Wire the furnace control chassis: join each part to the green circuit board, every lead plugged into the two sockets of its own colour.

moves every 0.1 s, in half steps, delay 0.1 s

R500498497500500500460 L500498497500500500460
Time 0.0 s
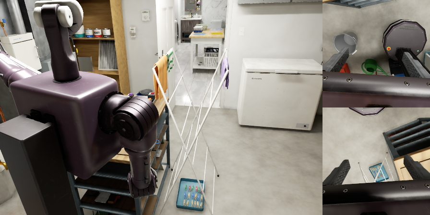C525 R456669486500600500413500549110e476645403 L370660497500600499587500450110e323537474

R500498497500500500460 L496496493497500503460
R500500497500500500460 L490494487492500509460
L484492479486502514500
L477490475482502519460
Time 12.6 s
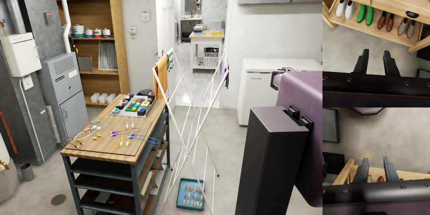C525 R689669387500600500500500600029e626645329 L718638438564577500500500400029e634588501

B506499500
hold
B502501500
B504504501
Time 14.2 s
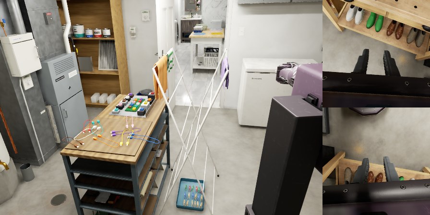C525 R713669416500600500493500600029e655645354 L739638468564577504507500400029e651588527

B535532514
B536534514
B538536515
B540537516
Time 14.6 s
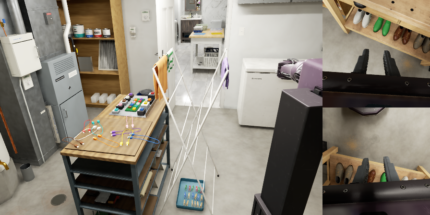C525 R727669437500600500489500599029e671645372 L751638490564577507511500401029e660588544

B542538517
B543540517
B544542517
B546544518
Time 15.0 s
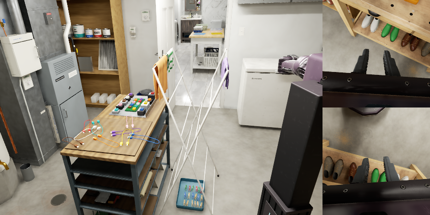C525 R740669458500600500484500599029e685645388 L762638512564577510516500401029e668588559

B548545519
B549545520
B549546520
B550548520
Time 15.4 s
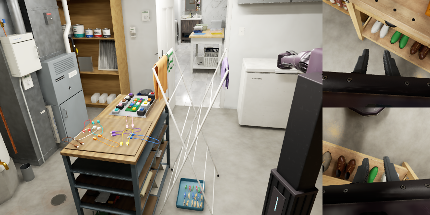C525 R758669490500600500478500597029e710645420 L776638546563577514522500402029e680588589

B551549520
B553549521
B553550522
B554551522
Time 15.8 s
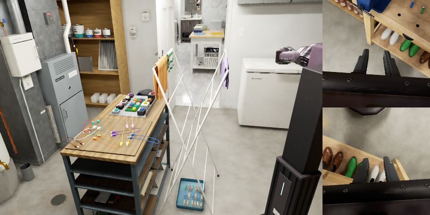C525 R773669523500600500471500596029e730645449 L787638579562577518528500404029e689588616

B554551521
B555551521
B554552522
B555552522
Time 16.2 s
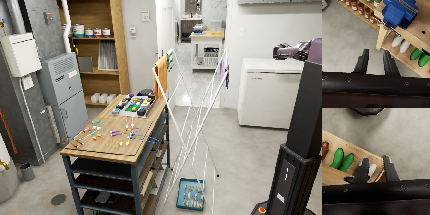C525 R785669553500600500466500594029e744645473 L796638610561577522534500406029e694588638

B555552522
B555552522
B554552522
B554551522
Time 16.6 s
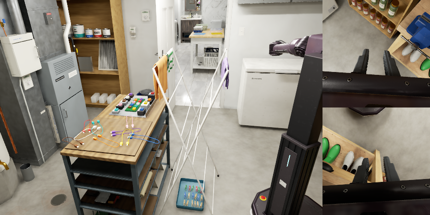C525 R796669588500600500460500591029e761645506 L803638646559577526540500408029e700588667

B554551522
B553550521
B553549521
B552549521
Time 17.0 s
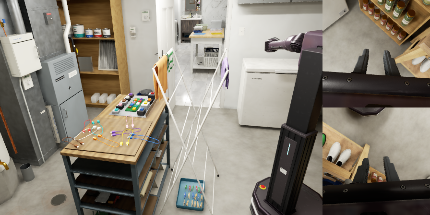C525 R805669624500600500454500589029e775645539 L808638682557577529546500411029e704588696

B551548520
B550547519
B549546520
B548545520
